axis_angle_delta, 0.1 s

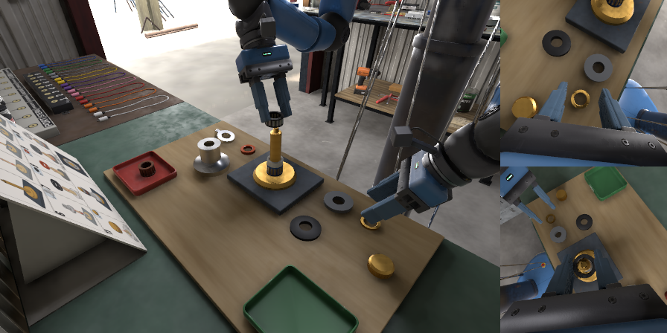R 507 -90 188, 19 54 -82, 94 -34 0, 35. L 464 125 62, 20 -54 -82, -94 -34 0, 53. Base. Camera 886 257 441, -53 -60 -60, -73 68 -3

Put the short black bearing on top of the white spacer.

right position: -0.1 0.4 0.0; rotation: 0.98 -0.01 0.19 0.2; gripper: 2.6
left position: 0.0 0.2 -0.2; rotation: 0.97 0.12 0.23 0.3
base: 0.0 0.0 0.0
